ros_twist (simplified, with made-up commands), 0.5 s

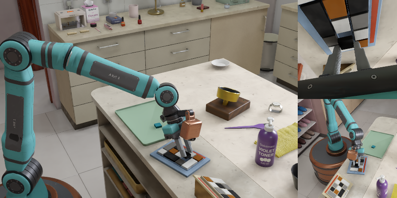R 458 -600 49, 1 -44 -90, 100 2 0, 26. Camera -371 -1311 849, 60 65 -47, 73 -69 -3

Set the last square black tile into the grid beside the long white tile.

twist: {linear: {x: 0.002, y: -0.001, z: -0.027}, angular: {x: 0.00, y: 0.00, z: 0.00}}
gripper: {position: 0.018}
